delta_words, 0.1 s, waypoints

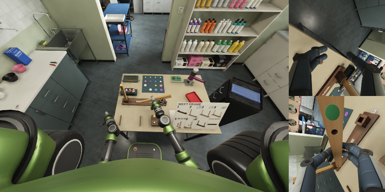R 82 730 400, -7 61 79, 47 72 -51, 15, tips 0 -16 144, 12 16 146, -12 17 146. L -318 865 294, -29 83 47, -51 -55 66, 48, tips 0 33 145, 12 -32 147, -12 -32 147. Base. Camera 955, 0 86 51, 100 0 0

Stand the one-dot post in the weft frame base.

R right 36 up 7 away 27 tipaway 5 ccw 4 tipright 14 close 15t500528486i500474487m500474487 L right 24 up 25 near 69 tipaway 2 ccw 7 tipright 11 open 1t500500500i500500500m500500500 B500501500
